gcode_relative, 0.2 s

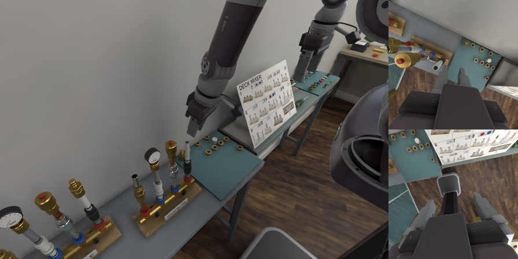R 326 -125 383, 0 0 -100, 0 -100 0, 94. L 464 251 269, 26 7 -96, 23 -97 0, 27. Base. Camera 124 585 677, 54 -53 -65, -69 -72 1

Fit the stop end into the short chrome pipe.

T1 G91 G1 X0.7 Y-0.6 Z-0.2
T2 G91 G1 X17.3 Y-39.5 Z-14.6 A-0.2 B2.5 C-1.8 S39.9
